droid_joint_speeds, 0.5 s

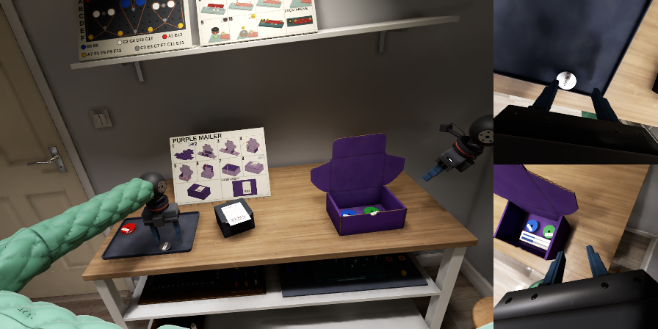R joints 114 57 -120 112 94 -44 15, 801 -244 171, 38 37 -85, 63 -78 -6, 40. L joints 90 81 -98 100 88 -81 27, 681 644 56, 0 0 -100, 14 -99 0, 63. Torso joints 639. Base. Camera -25 245 675, 88 12 -45, 8 -99 -11

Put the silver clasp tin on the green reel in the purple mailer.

[0.00, 0.00, 0.00, 0.00, 0.00, 0.00, 0.00, 0.63, -0.02, 0.02, 0.01, -0.03, 0.01, 0.02, -0.06, 0.43, 0.000, 0.000, 0.000, 0.000]
